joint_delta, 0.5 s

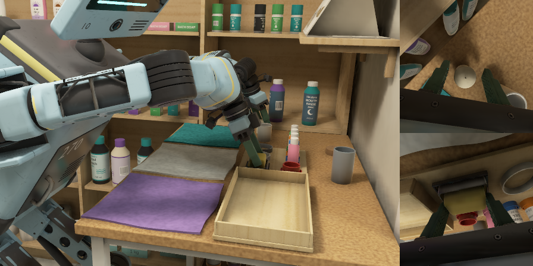R joints 141 -8 -104 79 -100 77 91, 560 119 48, 47 -2 -88, 2 100 -1, 63. L joints 143 79 -106 102 -106 76 56, 548 528 44, 36 21 -91, 52 -85 1, 56. Torso joints 271. Base. Camera 620 -892 397, -20 94 -27, 98 22 2

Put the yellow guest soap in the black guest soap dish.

R500503500504498498502515 B500500500
